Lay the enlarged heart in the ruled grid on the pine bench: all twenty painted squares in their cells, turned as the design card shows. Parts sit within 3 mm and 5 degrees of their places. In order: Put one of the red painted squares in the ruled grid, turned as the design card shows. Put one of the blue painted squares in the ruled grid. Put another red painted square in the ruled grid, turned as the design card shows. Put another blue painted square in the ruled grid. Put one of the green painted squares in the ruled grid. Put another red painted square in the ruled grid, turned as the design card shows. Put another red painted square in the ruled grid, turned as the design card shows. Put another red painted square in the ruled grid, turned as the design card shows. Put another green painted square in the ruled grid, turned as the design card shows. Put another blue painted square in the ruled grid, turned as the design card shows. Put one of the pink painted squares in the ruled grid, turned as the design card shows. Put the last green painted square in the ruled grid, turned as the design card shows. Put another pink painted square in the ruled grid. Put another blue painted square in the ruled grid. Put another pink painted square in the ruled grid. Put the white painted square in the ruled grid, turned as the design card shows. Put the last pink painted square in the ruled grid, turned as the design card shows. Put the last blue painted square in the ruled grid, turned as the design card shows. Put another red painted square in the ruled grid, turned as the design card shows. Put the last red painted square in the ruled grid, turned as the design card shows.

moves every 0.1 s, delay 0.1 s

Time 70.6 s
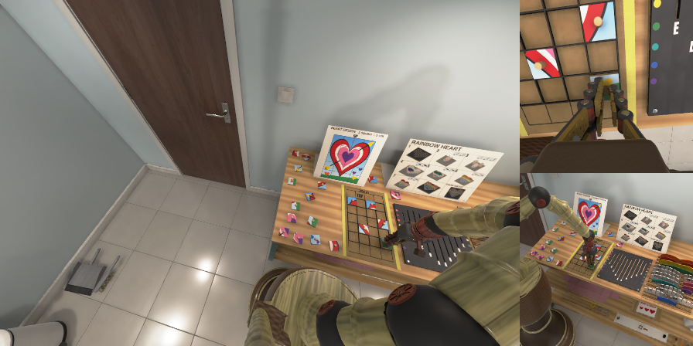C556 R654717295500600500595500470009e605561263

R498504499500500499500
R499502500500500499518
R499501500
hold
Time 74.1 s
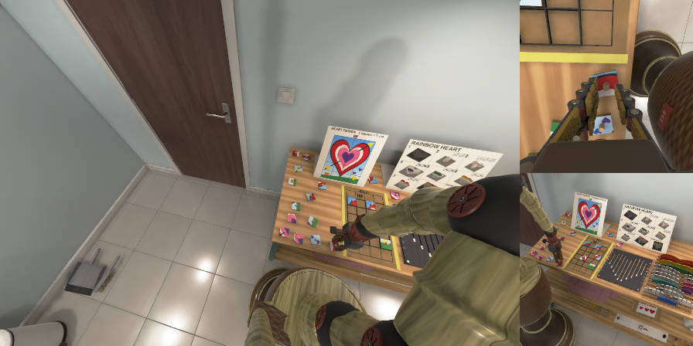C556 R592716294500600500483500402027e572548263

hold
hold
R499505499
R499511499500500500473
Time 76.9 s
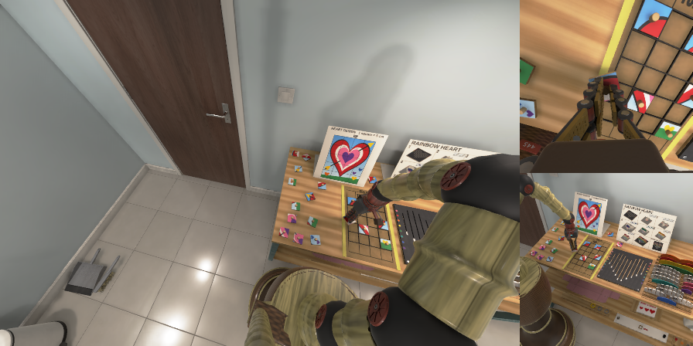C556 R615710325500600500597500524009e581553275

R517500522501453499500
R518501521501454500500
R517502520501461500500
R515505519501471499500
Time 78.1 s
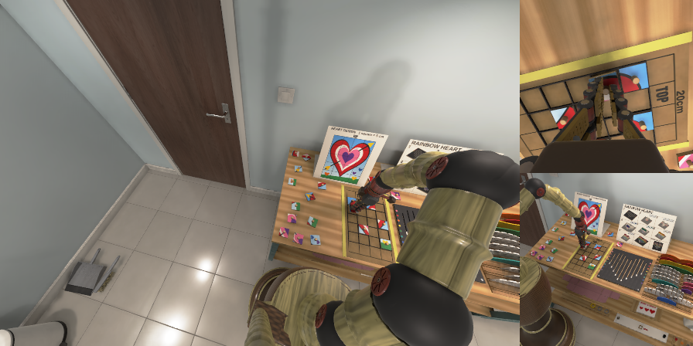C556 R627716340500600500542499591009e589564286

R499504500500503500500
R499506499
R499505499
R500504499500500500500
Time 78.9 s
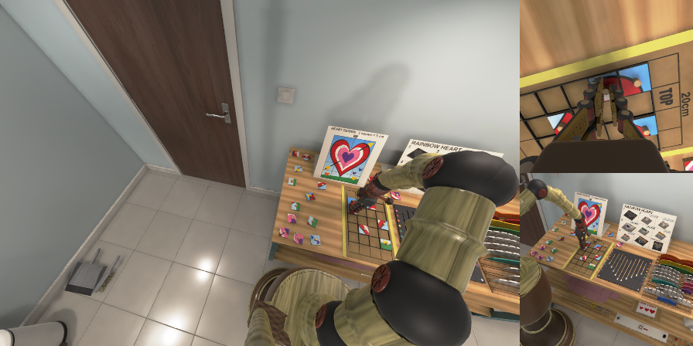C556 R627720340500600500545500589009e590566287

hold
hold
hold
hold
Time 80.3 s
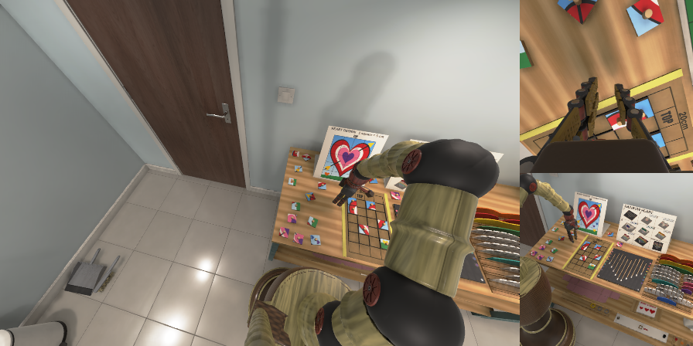C556 R602712350501600500562499579027e575560289

R445501519500520501500
R450503517500520501500
R463507513500517501500
R477508508501512501500
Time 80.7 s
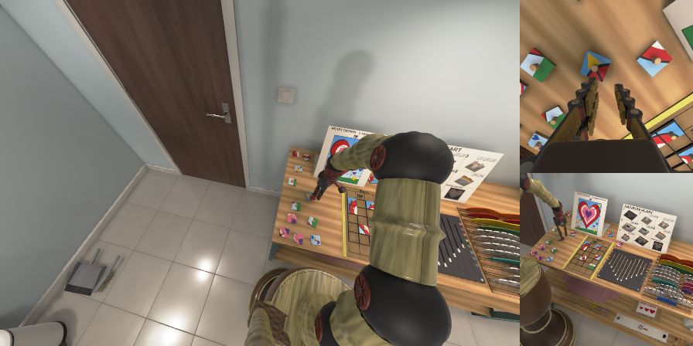C556 R578713358501600499582499557027e563561294

R490505504501507501500
hold
hold
hold
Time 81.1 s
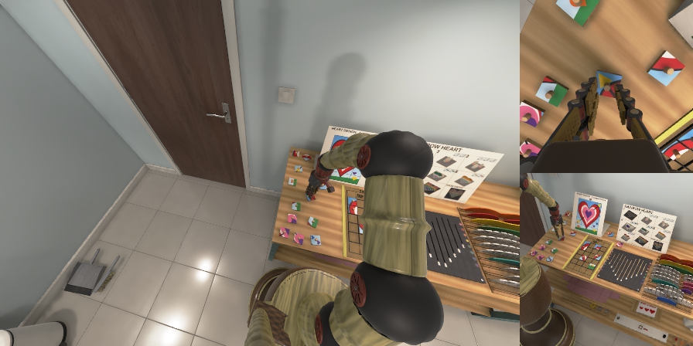C556 R572715361501600500589499546027e561563296

R501505498
R502511498500500501473
R502512498
R502508499
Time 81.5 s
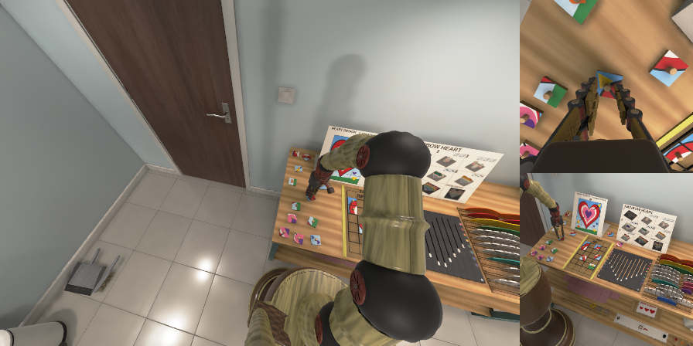C556 R572718360500600500589500546027e561565298

hold
hold
R500498499
hold
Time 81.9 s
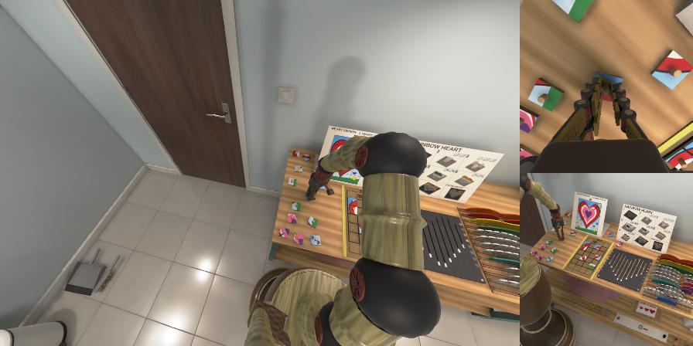C556 R573720360500600500589500546011e562566299

hold
hold
R503486498
R509473497500501500500
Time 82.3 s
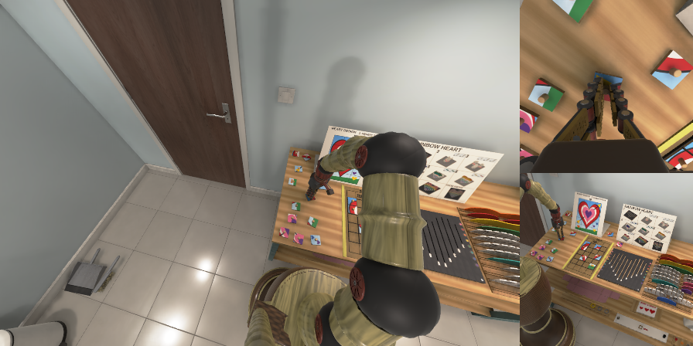C556 R573720360500600500589500546009e562566299

R528471494500510500500
R546478490500521500500
R559487489500532500500
R562493490500540499500
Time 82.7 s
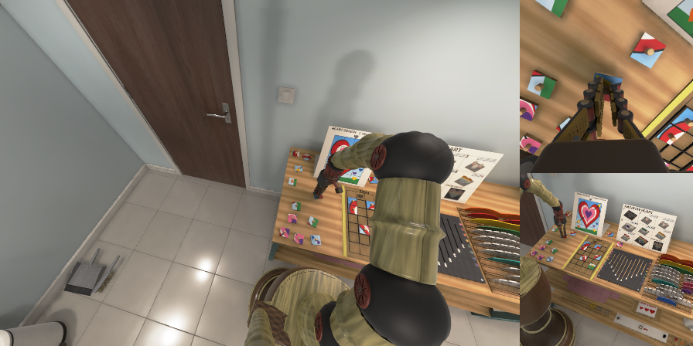C556 R584711358499600500595500532008e567561293

R562498489499544499500
R562498488499544499500
R562499487500544499500
R562499487500544499500
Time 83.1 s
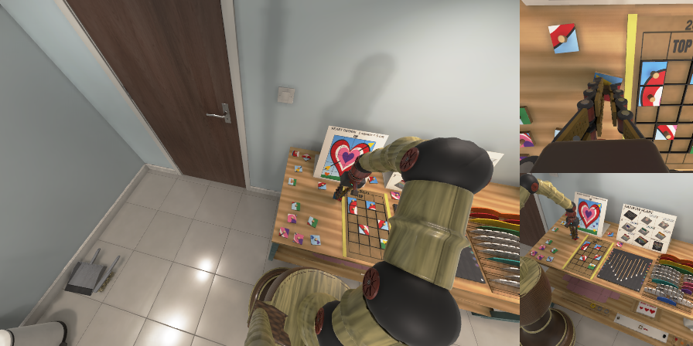C556 R610709354499600500596501471008e580562290

R563498488500544499500
R563499488499545499500
R562500487499545499500
R561501487499543498500
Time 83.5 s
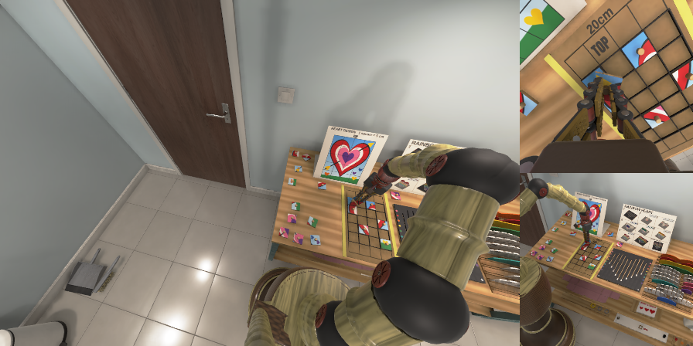C556 R637709349499600500557501418008e593566288

R558503488500536498500
R551507490500527499500
R533512493500515499500
R516515497
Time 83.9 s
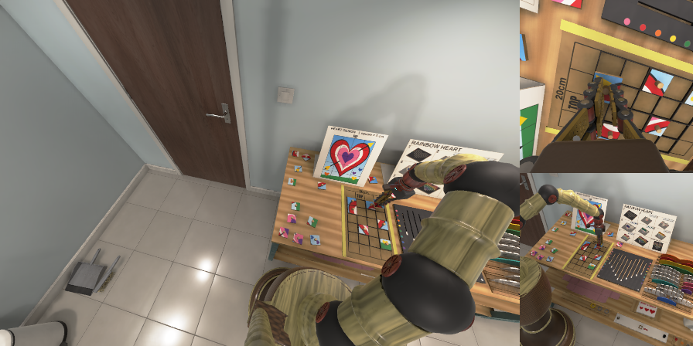C556 R661711344499600500507500400008e606573286

R504509499
hold
hold
hold
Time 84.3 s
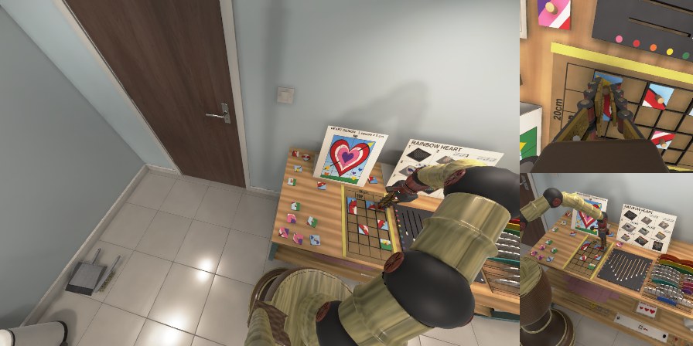C556 R666716343500600500503500400008e609577287

R499499500
hold
R498499501
hold
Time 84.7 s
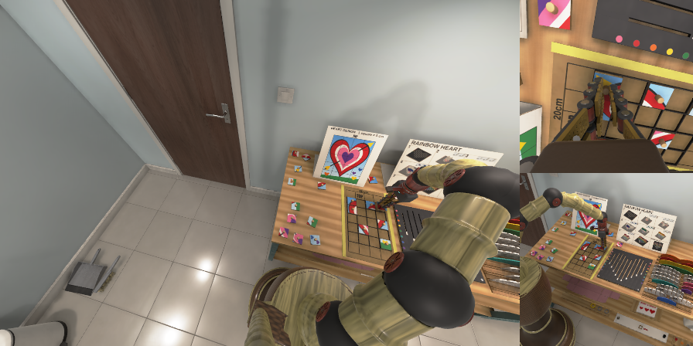C556 R666716343500600500503500400008e609577287

hold
hold
R498501499
R497504499
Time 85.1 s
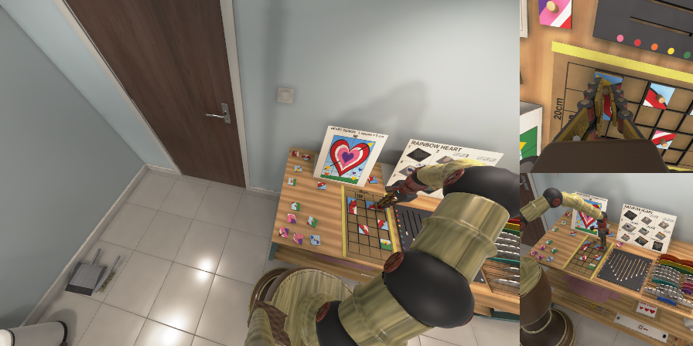C556 R666716343500600500503500400008e609577287

R497505499
R498505500
R499504500
R499503499500500500518
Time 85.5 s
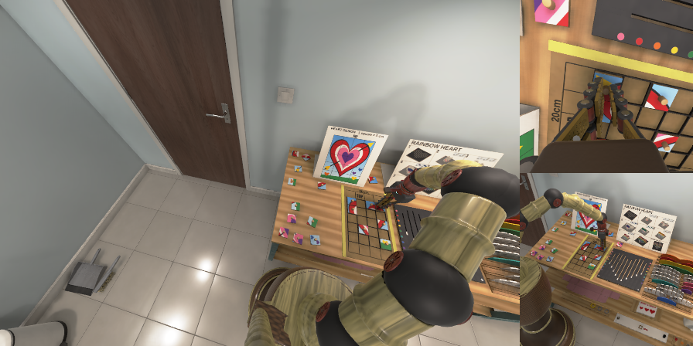C556 R665719343500600500503500400008e610579288

R499504500
hold
hold
hold
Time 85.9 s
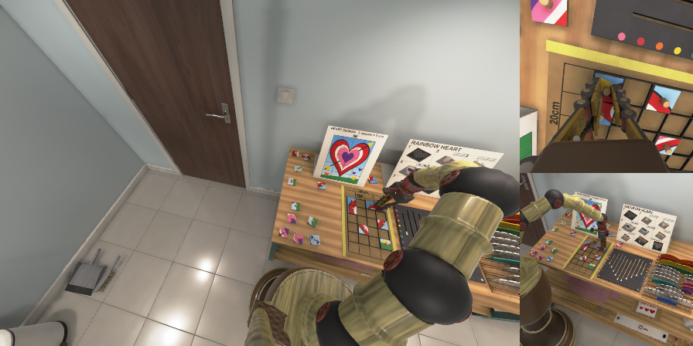C556 R665720343499600500503500400019e610580288

hold
hold
R499498499
hold
hold
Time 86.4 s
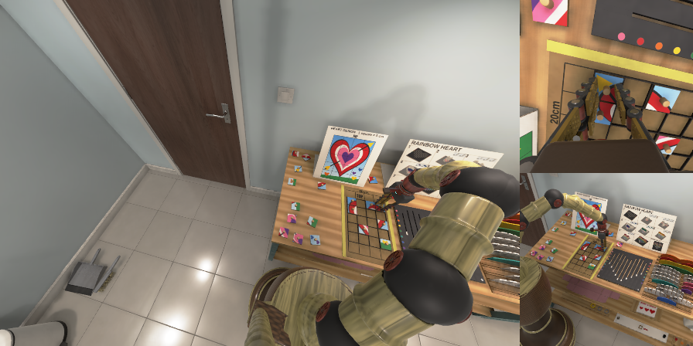C556 R665720343500600500503500400027e610580288

hold
hold
R498497498
hold
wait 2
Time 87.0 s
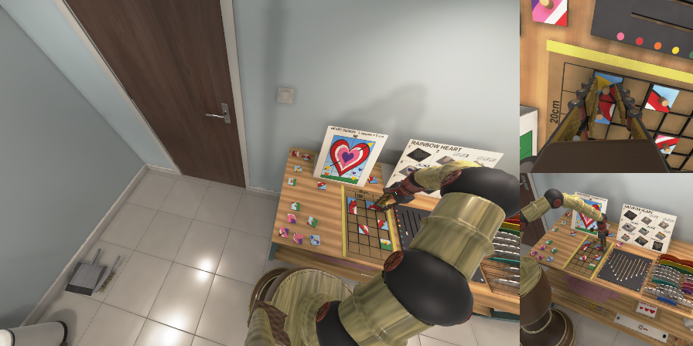C556 R665720343500600500503500400027e610579288

R495487502
R488477505500499500500
R472477513500494499500
R455486520500487500500
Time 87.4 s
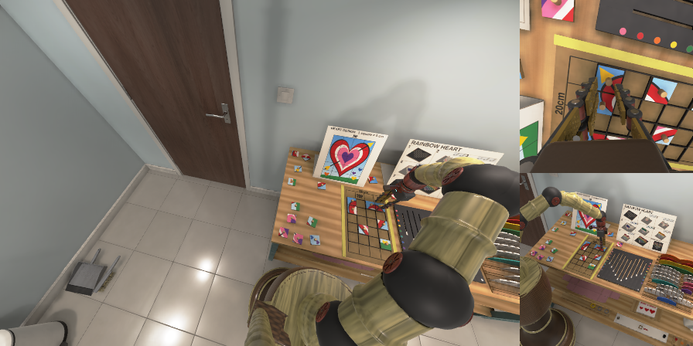C556 R662714345500600500504500400026e607576287

R446493525500480500500
R446496526500475500500
R446498525500473501500
R447498525500472501500
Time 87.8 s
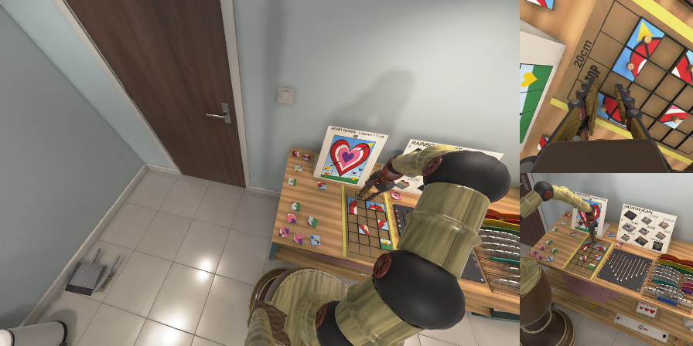C556 R640712355501600500535500406027e596571292

R446498525500472501500
R446498525501473501500
R446499525501473501500
R447499524500472501500
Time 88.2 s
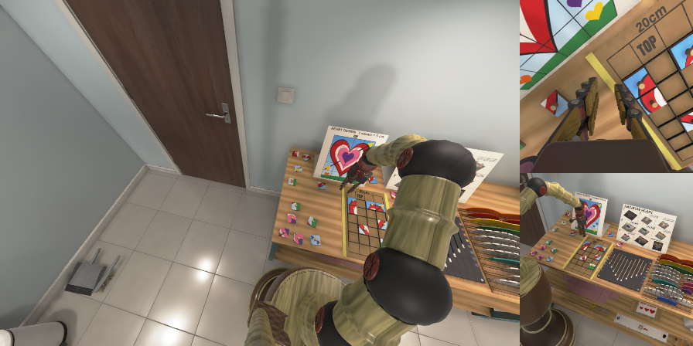C556 R617712367500600500570500429027e585570297

R450501523500472501500
R455503521501474501500
R466506515501478501500
R479507509501484501500
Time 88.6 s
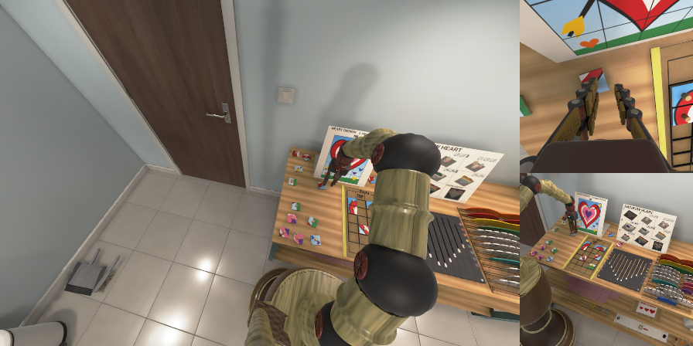C556 R596713377501600500592499462027e574571303

R491504503501491501500
hold
hold
hold
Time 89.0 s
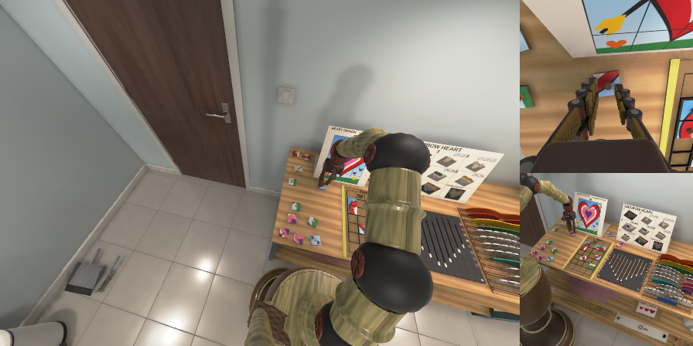C556 R593715378500600500596500473027e571573305

R500499499
hold
R501499499
R502499499
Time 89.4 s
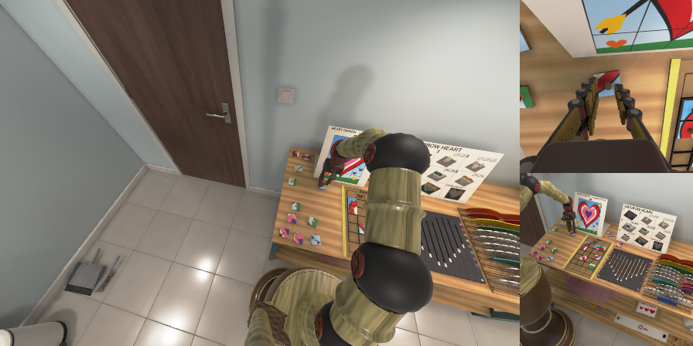C556 R592715378500600500596500473026e571573305

hold
hold
hold
R501505497
R502511496500500500473
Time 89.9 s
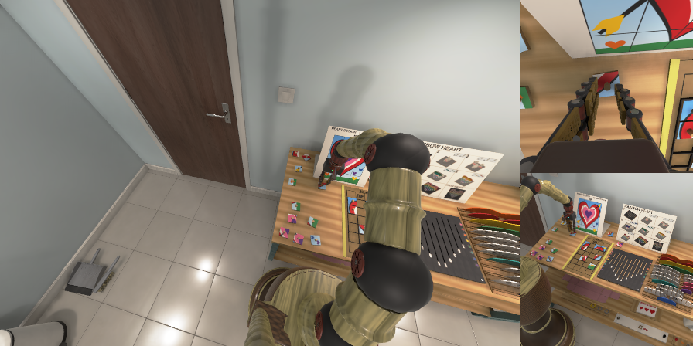C556 R593715378500600500596500473027e572573305

R502512497
R501507499
R500503499
hold
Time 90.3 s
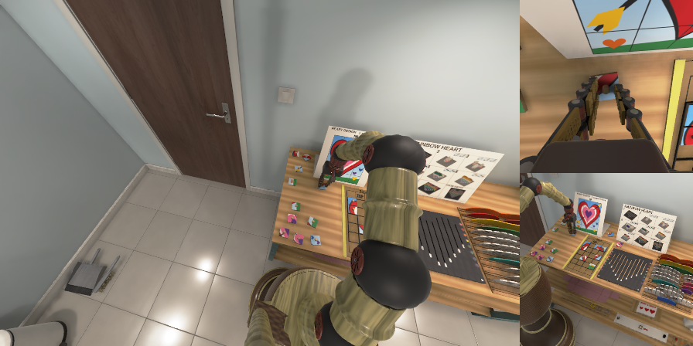C556 R593720378500600500596500473024e572576306

hold
hold
hold
hold
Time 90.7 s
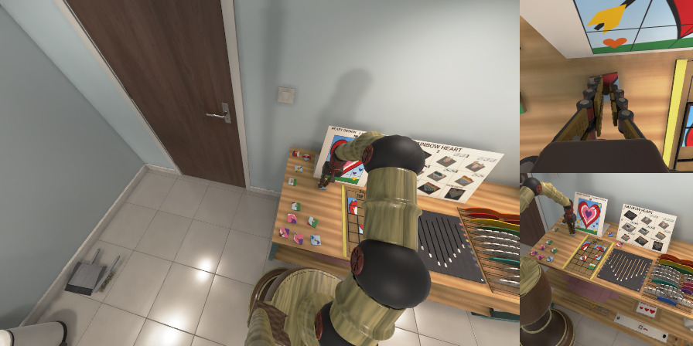C556 R593721378500600500596500473009e572576307

R501498499
hold
R501497498
hold
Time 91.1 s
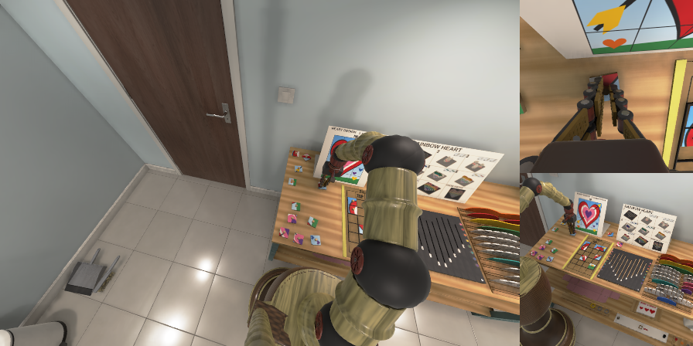C556 R593721378500600500596500473009e572576307

hold
R501498499
hold
R501496499
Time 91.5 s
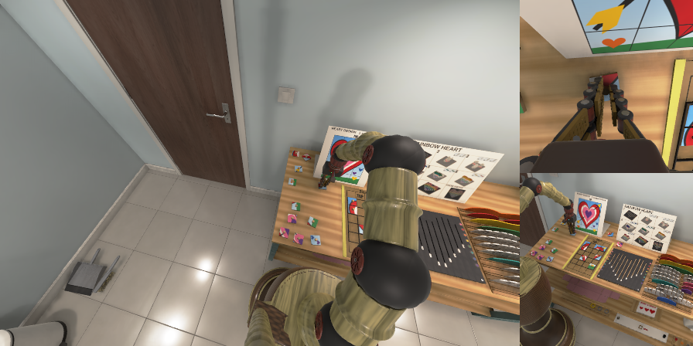C556 R593720378500600500596500473009e572576307

R501486497
R504475493500502500500
R511473482500510500500
R518480469499520500500
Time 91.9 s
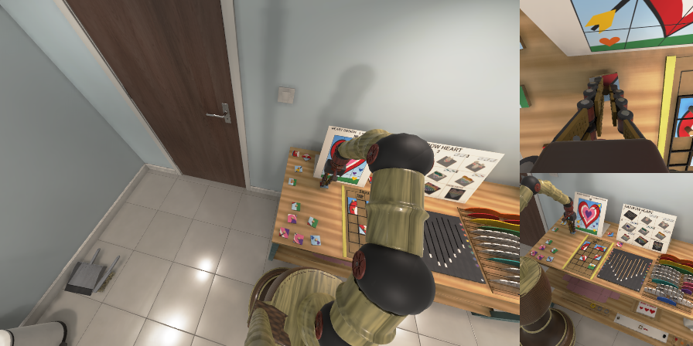C556 R595714376500600501595500470009e572572304

R523488463499531500500
R524492462499540500500
R524496461499543500500
R524498460499544500500
